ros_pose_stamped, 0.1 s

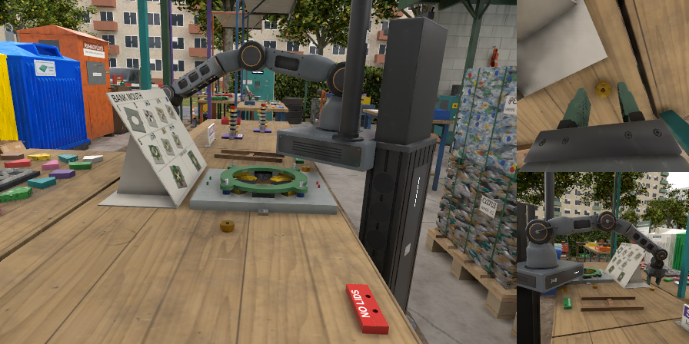R 558 373 51, -10 23 -97, 90 44 2, 46. Base. Camera -512 1060 302, 64 -72 -26, -74 -67 3
pose: {position: {x: 0.5585, y: 0.3733, z: 0.0515}, orientation: {x: -0.523, y: -0.843, z: -0.073, w: 0.103}}
gripper: {position: 0.0456}
base: {forward: 0.0000, left: 0.0000, turn_left: 0.000}

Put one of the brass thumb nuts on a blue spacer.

pose: {position: {x: 0.5586, y: 0.3727, z: 0.0493}, orientation: {x: -0.523, y: -0.843, z: -0.073, w: 0.103}}
